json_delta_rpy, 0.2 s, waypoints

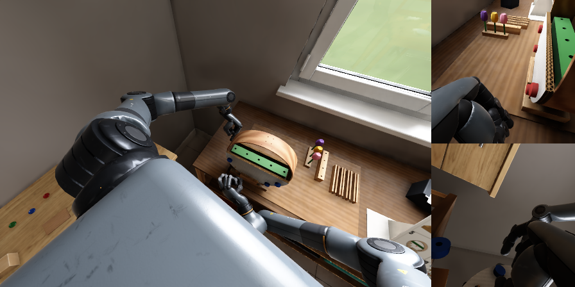R 328 137 106, 84 53 -6, -47 78 41, 19, tips 17 22 107, 26 71 109, 6 44 75, -13 40 67. L 490 258 104, -55 -18 -82, -66 70 28, 0, tips 24 -44 81, 24 -48 124, 6 -44 75, -13 -40 67. Base. Head 40 58. Camera 104 46 735, 41 34 -84, 64 -77 0

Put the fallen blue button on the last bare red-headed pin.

{"right": {"position": {"x": -0.1, "y": -0.8, "z": 0.1}, "grip": 0.19, "thumb": {"thumb_x": 0.1, "thumb_y": -0.1, "thumb_z": 0.0}, "index": {"index_x": -0.1, "index_y": 0.3, "index_z": 0.0}, "middle": {"middle_x": 0.0, "middle_y": 0.0, "middle_z": 0.1}, "ring": {"ring_x": 0.0, "ring_y": 0.0, "ring_z": 0.1}}, "left": {"position": {"x": 0.0, "y": -0.8, "z": 0.3}, "rotation": {"roll": 0.1, "pitch": 0.0, "yaw": 0.0}, "thumb": {"thumb_x": 0.8, "thumb_y": 0.5, "thumb_z": -0.3}, "index": {"index_x": -0.1, "index_y": 0.8, "index_z": 0.0}, "middle": {"middle_x": 0.0, "middle_y": 0.3, "middle_z": 0.4}, "ring": {"ring_x": 0.1, "ring_y": 0.0, "ring_z": -0.1}}, "base": {"forward": 0.0, "left": 0.0, "turn_left": 4.8}}
